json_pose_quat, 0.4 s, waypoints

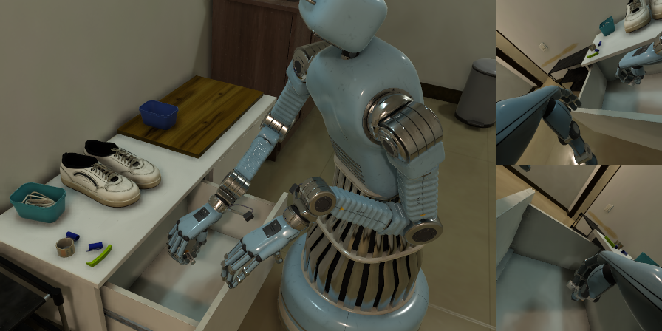R 525 -107 350, 0 -1 -100, 97 26 0, 10, tips 16 74 126, 25 101 128, 7 100 128, -11 97 123, -27 98 106. L 417 101 483, -14 0 -99, -99 0 14, 108, tips 16 -23 126, 25 -155 127, 6 -155 127, -11 -156 122, -28 -156 103. Camera 744 780 1296, -33 -76 -56, -93 35 6
{"right": {"position": [0.525, -0.107, 0.350], "rotation": [0.003, 0.609, 0.793, -0.004], "gripper": 0.010, "thumb": [0.016, 0.074, 0.126], "index": [0.025, 0.101, 0.128], "middle": [0.007, 0.100, 0.128], "ring": [-0.011, 0.097, 0.123], "little": [-0.027, 0.098, 0.106]}, "left": {"position": [0.417, 0.101, 0.483], "rotation": [0.048, 0.705, -0.706, -0.050], "gripper": 0.108, "thumb": [0.016, -0.023, 0.126], "index": [0.025, -0.155, 0.127], "middle": [0.006, -0.155, 0.127], "ring": [-0.011, -0.156, 0.122], "little": [-0.028, -0.156, 0.103]}}

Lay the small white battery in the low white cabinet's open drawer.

{"right": {"position": [0.532, -0.103, 0.253], "rotation": [0.001, 0.502, 0.865, -0.001], "gripper": 0.000, "thumb": [0.016, 0.078, 0.125], "index": [0.024, 0.099, 0.127], "middle": [0.006, 0.098, 0.127], "ring": [-0.011, 0.098, 0.123], "little": [-0.027, 0.097, 0.106]}}
